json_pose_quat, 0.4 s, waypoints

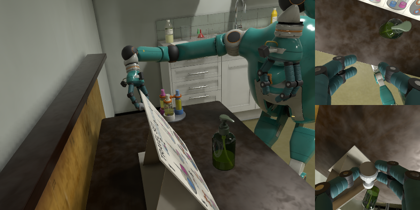R 614 -355 151, 26 47 -84, -89 -22 -40, 24, tips 0 -20 145, 12 20 146, -12 22 146. L 513 149 280, 8 -8 -99, -33 -94 5, 35, tips 0 27 145, 12 -26 146, -12 -25 146. Base. Camera 1116 398 527, -57 -72 -39, -75 65 -11
{"right": {"position": [0.614, -0.355, 0.151], "rotation": [0.279, -0.781, 0.558, 0.035], "gripper": 0.024, "thumb": [0.000, -0.020, 0.145], "index": [0.012, 0.020, 0.146], "middle": [-0.012, 0.022, 0.146]}, "left": {"position": [0.513, 0.149, 0.280], "rotation": [0.033, 0.985, -0.164, 0.049], "gripper": 0.035, "thumb": [0.000, 0.027, 0.145], "index": [0.012, -0.026, 0.146], "middle": [-0.012, -0.025, 0.146]}, "base": [0.000, 0.000, 0.000]}

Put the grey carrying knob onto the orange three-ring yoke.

{"right": {"position": [0.554, -0.361, 0.195], "rotation": [0.341, -0.911, 0.222, -0.059], "gripper": 0.010, "thumb": [0.000, -0.009, 0.141], "index": [0.012, 0.013, 0.144], "middle": [-0.012, 0.011, 0.143]}, "left": {"gripper": 0.036, "index": [0.012, -0.027, 0.146], "middle": [-0.012, -0.026, 0.146]}}
